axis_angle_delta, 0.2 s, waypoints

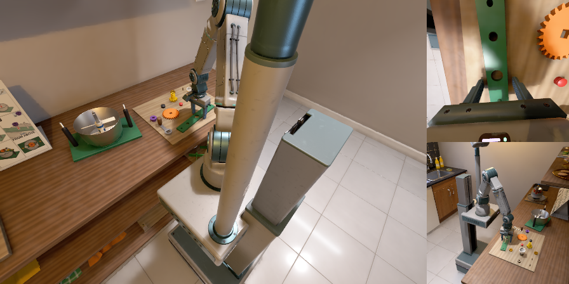R 414 -217 23, 1 -1 -100, 99 14 1, 63. Base. Camera -166 336 678, 43 -52 -74, -72 -69 6

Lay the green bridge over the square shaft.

position: 0.0 0.0 0.1; gripper: 2.3
base: 0.0 0.0 0.0
